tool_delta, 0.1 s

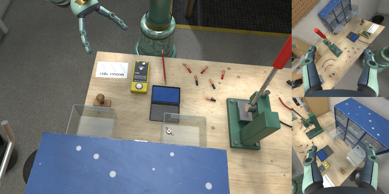R -73 365 325, 56 59 -59, -69 -7 -72, 83, tips 0 -49 96, 0 49 97. L 365 280 596, -49 56 -67, -57 38 73, 83, tips 0 50 96, 0 -49 97. Camera 775, 2 89 45, 100 -3 0

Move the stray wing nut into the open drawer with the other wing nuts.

R494500504500500500500 L495503505
